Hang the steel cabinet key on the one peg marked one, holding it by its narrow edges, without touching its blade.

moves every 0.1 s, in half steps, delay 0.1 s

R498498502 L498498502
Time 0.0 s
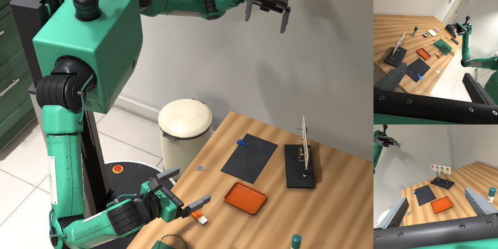C545 R488797503574523563564503424110e396852507 L547782649477530407407464511110e507827747

R498492502 L498492502
R498478500e502480498 L498478502e502482496
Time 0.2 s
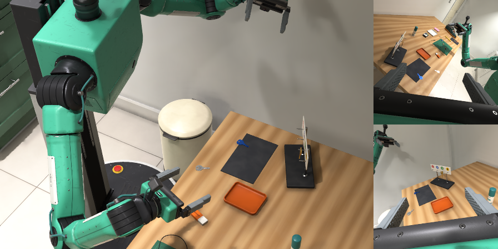C545 R488796503574523563564503424110e396852507 L547782649477529407407464511110e507827747

R498462500e502464500 L498462500e502464498
R498452502e502454500 L498452502e502454498
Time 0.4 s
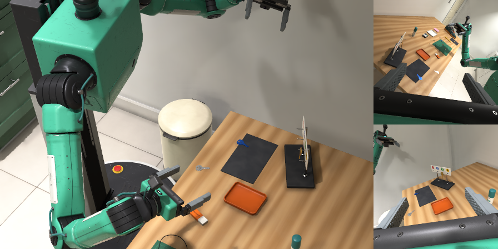C545 R488792503574523563564503424110e397848507 L547778649477529407407464511110e507823747

R498454502e502456498 L498454502e502456498
R498460502e502458500 L498460502e500460498
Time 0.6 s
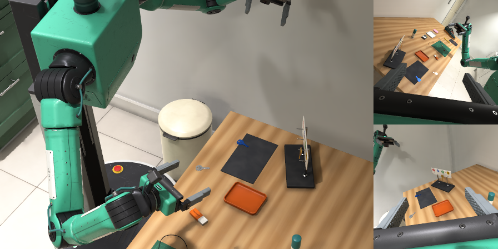C545 R488787503574523563564503424110e397844507 L547773649477530407407464511110e508818747

R498474500e500470504 L498474500e498472498
hold
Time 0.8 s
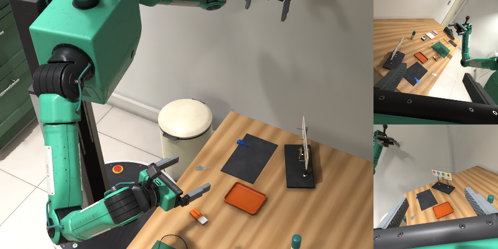C545 R488784503574523563564503424110e396840507 L547770649477530407407464511110e507815747

hold
hold
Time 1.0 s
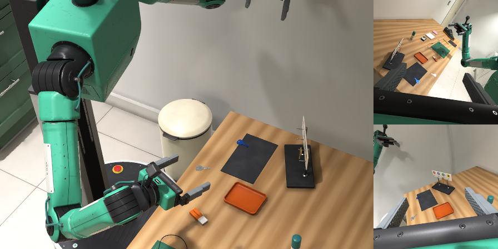C545 R488785503574523563564503424110e396840508 L547770649477530407407464511110e507815747

R498496502
hold
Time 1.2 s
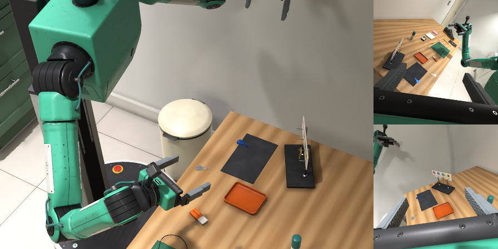C545 R488784503574523563564503424110e396840507 L547770649477530407407464511110e507814747

R501502510498502504500
R509512527497506512500
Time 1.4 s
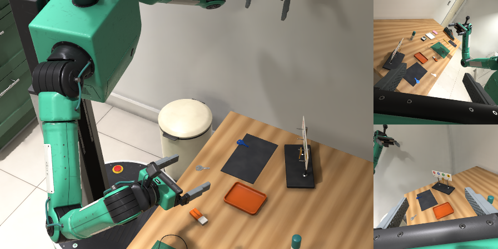C545 R488785504574524563564503423110e396840507 L547770649477530407407464511110e507814747

R517526546494510519500
R521542561493514525500
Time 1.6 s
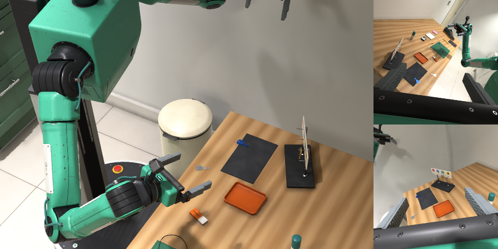C545 R490787508574531559561506421110e394840507 L547770649477530407407464511110e507814747

R524552571491516529500
R521556577491516529500e492500501
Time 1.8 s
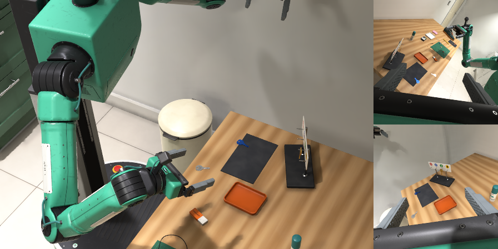C545 R493793516574541554555510417110e392839507 L547770649477530407407464511110e507814747

R517560577491518529500e498502504
R515562578491518529500e502502502
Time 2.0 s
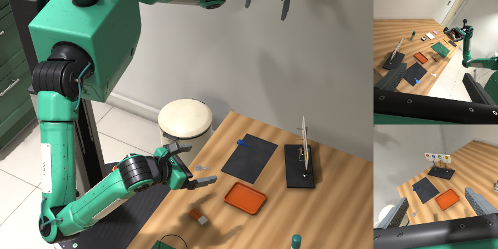C545 R495800524572550547548512413110e392840507 L547770649477530407407464511110e507814747

R511564578491520527460e508502501
R507564577491520525460e516506504
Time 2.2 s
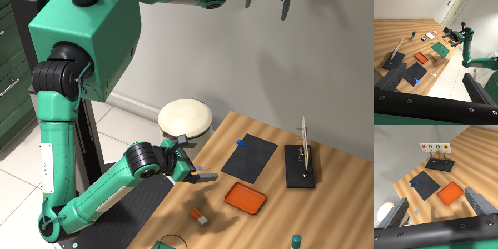C545 R497807532570559540541514410100e392840508 L547770649477529407407464511110e507814747

R503566577491520525469e523510509
R499564574491520527500e532512516
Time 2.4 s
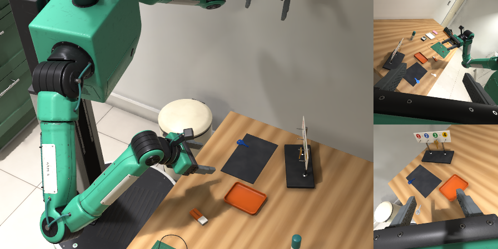C545 R497814540567567533532514406069e394841509 L547770649477530407407464511110e507815747

R495566574491522525500e538516523
R491568573489522525500e541522529
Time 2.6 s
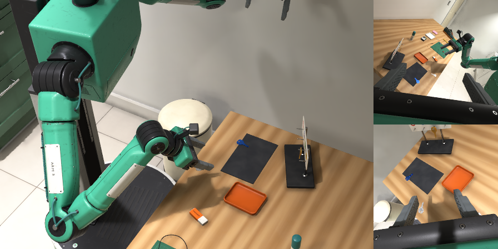C545 R497822548562574525523513404069e398843511 L547770649477530407407464511110e507814747

R487568573489522525500e544524533
R486566569489524525500e547506514
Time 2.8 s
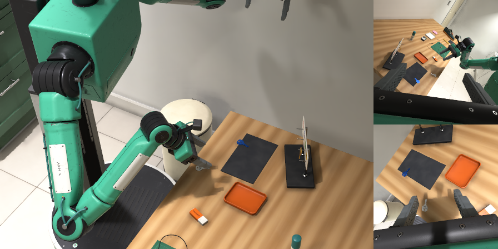C545 R496829556557581517514511402069e402846515 L547770649477529407407464511110e507814747

R484564565487524523500e547488492
R481562556487522521500e550482488
